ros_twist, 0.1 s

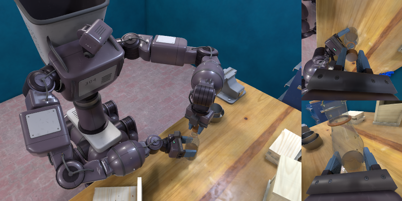R 686 158 69, 60 78 -20, 79 -61 2, 59. L 690 162 203, -1 1 -100, 98 20 -1, 29. Camera 1006 -371 895, -55 49 -68, 67 74 0

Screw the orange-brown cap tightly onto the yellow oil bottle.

right_twist: {linear: {x: 0.000, y: 0.000, z: 0.000}, angular: {x: 0.00, y: 0.00, z: 0.00}}
right_gripper: {position: 0.045}
left_twist: {linear: {x: 0.000, y: 0.000, z: 0.000}, angular: {x: 0.00, y: 0.00, z: 0.00}}
left_gripper: {position: 0.015}
